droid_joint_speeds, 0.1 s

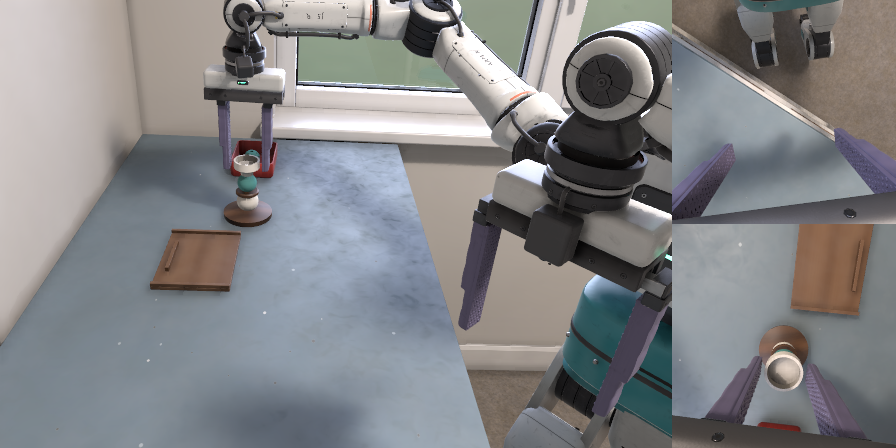R joints 31 117 -42 72 -65 90 -81, 235 -707 110, 0 0 -100, 72 -69 0, 57. L joints 117 -1 -82 80 -64 101 -95, 365 -74 193, 0 0 -100, 0 100 0, 128. Torso joints 216. Base. Camera 782 77 555, -61 -61 -51, -73 68 6

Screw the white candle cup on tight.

[0.16, -0.12, 0.05, -0.01, -0.22, 0.14, -2.09, 0.56, 0.00, -0.01, 0.00, -0.01, 0.00, 0.00, -0.01, 0.00, 0.000, 0.000, 0.000, 0.00]
